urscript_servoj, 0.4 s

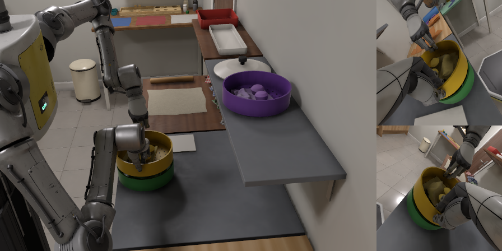R joints 25 28 -66 131 32 -71 0, 364 47 121, 6 2 -100, 8 100 2, 0, tips 18 45 133, 25 57 136, 5 58 135, -11 47 60. L joints 46 85 -103 136 24 -16 15, 358 256 123, 7 0 -100, -21 98 -1, 0, tips 17 -43 133, 26 -57 136, 7 -57 135, -11 -47 60. Torso joints 859. Base. Camera 464 -963 919, 6 84 -54, 100 -9 -3
servoj([0.4381, 0.4897, -1.1584, 2.2799, 0.5608, -1.2307, 0.0003]) # right
rq_move(255) # right
set_thumb([0.018, 0.045, 0.133]) # right
set_index([0.025, 0.057, 0.136]) # right
set_middle([0.005, 0.058, 0.135]) # right
set_ring([-0.011, 0.047, 0.060]) # right
servoj([0.8015, 1.4810, -1.7935, 2.3791, 0.4135, -0.2706, 0.2594]) # left
rq_move(255) # left
set_thumb([0.017, -0.043, 0.133]) # left
set_index([0.026, -0.057, 0.136]) # left
set_middle([0.007, -0.057, 0.135]) # left
set_ring([-0.011, -0.047, 0.060]) # left
set_torso([0.859])
set_base([0.000, 0.000, 0.0000])

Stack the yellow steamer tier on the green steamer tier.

servoj([0.4363, 0.4890, -1.1632, 2.2780, 0.5515, -1.2339, -0.0002]) # right
set_thumb([0.018, 0.068, 0.123]) # right
set_index([0.022, 0.043, 0.129]) # right
set_middle([0.005, 0.045, 0.127]) # right
set_ring([-0.011, 0.046, 0.061]) # right
servoj([0.7952, 1.4810, -1.7919, 2.3738, 0.4089, -0.2715, 0.2589]) # left
set_thumb([0.012, -0.065, 0.123]) # left
set_index([0.022, -0.042, 0.130]) # left
set_middle([0.006, -0.045, 0.129]) # left
set_base([0.000, 0.000, -0.0001])
